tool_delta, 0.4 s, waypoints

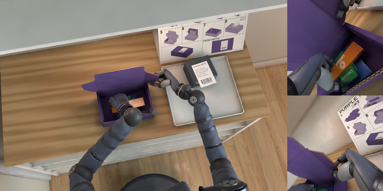R 32 1211 486, -97 26 -4, -4 -2 100, 0, tips 15 35 124, 17 49 125, 6 45 63, -10 43 56, -22 42 51. L -108 1279 377, -34 94 -7, 20 0 -98, 40, tips 15 -9 124, 15 -84 125, 7 -44 75, -10 -40 66, -21 -39 59. Base. Camera 2115, 1 95 32, 100 -1 0

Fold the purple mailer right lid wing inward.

R500500500501500500500t502513496i502489495m500500501r500500500l501499501 L489500480500500500499t500500500i500500500m500500499r500500500l501500500 B500500500
